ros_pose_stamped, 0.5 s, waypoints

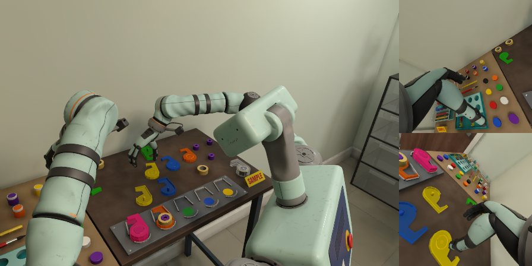R 637 -138 69, 0 0 -100, 49 87 0, 60, tips 13 3 105, 17 75 105, 3 76 105. L 576 203 254, 0 0 -100, -100 0 0, 81, tips 13 10 103, 18 -89 104, 3 -90 105. Base. Camera 88 579 689, 38 -78 -49, -88 -47 6
right_pose: {position: {x: 0.6371, y: -0.1384, z: 0.0690}, orientation: {x: -0.253, y: -0.967, z: 0.000, w: 0.002}}
right_gripper: {position: 0.0600}
right_thumb: {thumb_x: 0.0126, thumb_y: 0.0028, thumb_z: 0.1047}
right_index: {index_x: 0.0174, index_y: 0.0750, index_z: 0.1054}
right_middle: {middle_x: 0.0032, middle_y: 0.0758, middle_z: 0.1055}
left_pose: {position: {x: 0.5759, y: 0.2035, z: 0.2542}, orientation: {x: 0.707, y: -0.707, z: -0.001, w: 0.000}}
left_gripper: {position: 0.0806}
left_thumb: {thumb_x: 0.0127, thumb_y: 0.0103, thumb_z: 0.1033}
left_index: {index_x: 0.0178, index_y: -0.0891, index_z: 0.1042}
left_middle: {middle_x: 0.0034, middle_y: -0.0896, middle_z: 0.1052}
base: {forward: 0.0000, left: 0.0000, turn_left: 0.000}

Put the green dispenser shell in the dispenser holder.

right_pose: {position: {x: 0.7264, y: -0.2760, z: 0.0454}, orientation: {x: -0.274, y: -0.962, z: -0.001, w: 0.000}}
right_gripper: {position: 0.0602}
right_thumb: {thumb_x: 0.0127, thumb_y: 0.0027, thumb_z: 0.1047}
right_index: {index_x: 0.0174, index_y: 0.0752, index_z: 0.1053}
right_middle: {middle_x: 0.0033, middle_y: 0.0760, middle_z: 0.1055}
left_pose: {position: {x: 0.5763, y: 0.2031, z: 0.2538}, orientation: {x: 0.707, y: -0.707, z: -0.001, w: 0.001}}
base: {forward: -0.0001, left: -0.0001, turn_left: 0.000}
